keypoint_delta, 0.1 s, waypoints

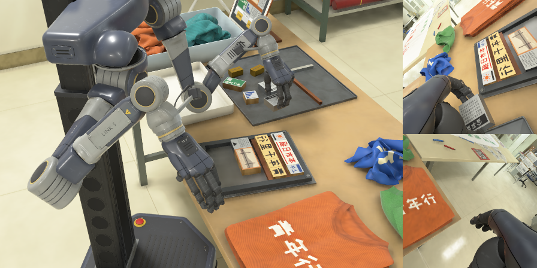R -36 797 869, 0 100 0, 72 0 -69, 96, tips 15 -12 123, 21 106 124, 4 106 125, -13 107 122, -28 104 102. L 203 964 1467, 1 100 1, -49 0 87, 52, tips 15 -13 124, 24 -79 126, 6 -80 125, -10 -43 56, -22 -42 51. Base. Camera 1063, -2 60 80, 100 4 0

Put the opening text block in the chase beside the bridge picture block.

R500499501500501499500500500r500500500 L480500441529500493471500503t501488498i500507499m500506499r500501501l500500500 B500500500
